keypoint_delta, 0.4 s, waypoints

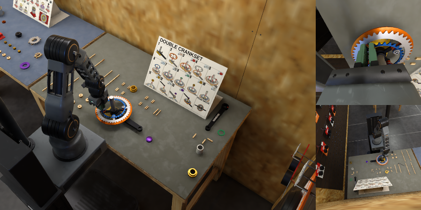R -299 1199 966, 0 100 0, 47 0 88, 7. Base. Camera 1273, 0 78 63, 100 0 0

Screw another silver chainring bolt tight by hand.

R504500504497500511501500489 B500500500
